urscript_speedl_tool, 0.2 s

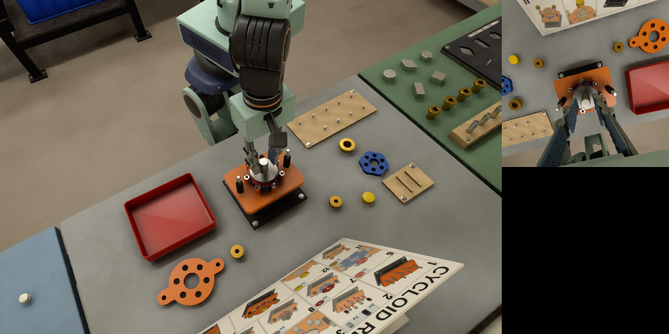R 4 549 362, 0 100 -1, -86 0 -52, 34. Base. Camera 682, -3 85 53, 100 4 0

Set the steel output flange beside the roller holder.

speedl(in_tool([-0.001, 0.000, 0.009, 0.00, 0.00, 0.00]), a=5)
rq_move(255)
set_base([0.000, 0.000, 0.00])
